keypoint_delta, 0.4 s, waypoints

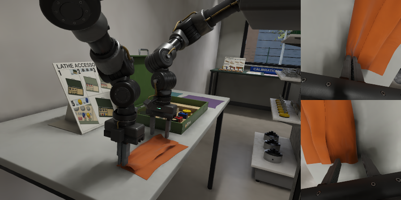R 58 324 824, 0 100 0, -89 0 45, 52. L -60 333 605, 0 100 0, 90 0 -45, 3. Base. Camera 348, 2 23 97, 100 -7 0

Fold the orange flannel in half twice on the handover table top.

R471491514492498505515500493 L499503499496500502504500498
